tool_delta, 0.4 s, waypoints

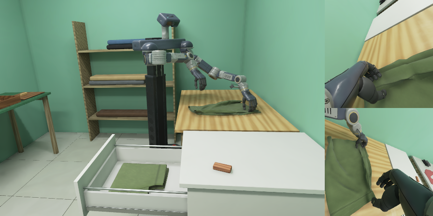R 264 354 1583, -7 100 6, 74 9 -67, 37, tips 15 21 125, 21 73 125, 4 73 125, -12 73 122, -28 75 109. L 616 525 1547, 0 100 0, -36 0 93, 37, tips 15 -21 124, 21 -73 126, 4 -72 125, -13 -73 122, -28 -75 109. Base. Camera 747, -1 30 95, 100 4 0

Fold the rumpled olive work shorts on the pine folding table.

R500500500t500500500i500501500m500501500r500500500l500500500 L500500500500500500488t500494500i500506500m500505500r500505500l500506500 B500500500
